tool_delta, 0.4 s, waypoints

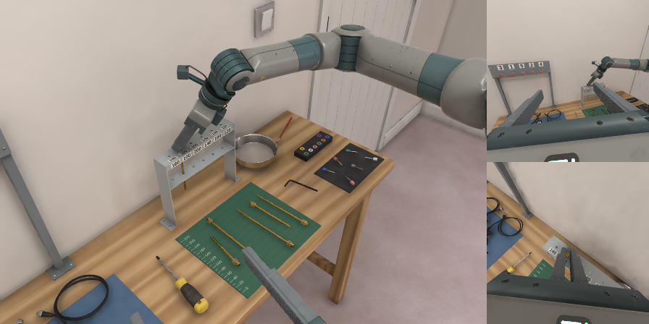R -164 633 810, -53 84 12, 22 0 98, 11. L -52 406 254, -51 12 85, 84 -11 53, 128. Camera 872, -1 65 76, 100 1 0

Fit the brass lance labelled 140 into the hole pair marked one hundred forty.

R512500481500500500489 L500500500500500500500
